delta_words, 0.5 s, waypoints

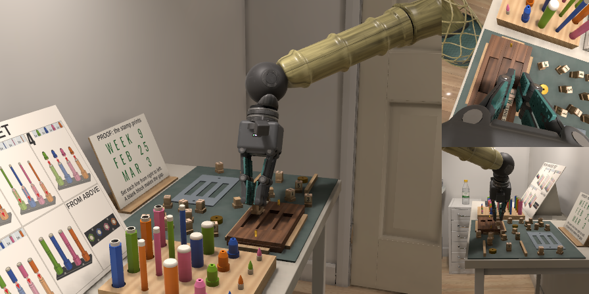R 56 390 1011, -14 90 -40, -94 1 35, 14. Camera 1236, -1 27 96, 100 3 0

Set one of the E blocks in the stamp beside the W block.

R right 2 down 9 away 2 tipaway 0 open 15
